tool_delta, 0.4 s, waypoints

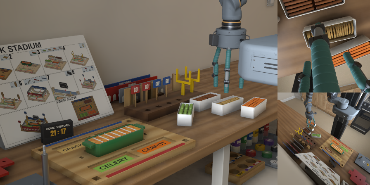R 306 359 1376, 0 100 0, 29 0 96, 85. Base. Camera 456, 0 27 96, 100 0 0

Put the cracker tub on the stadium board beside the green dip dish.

R490517535499500501500
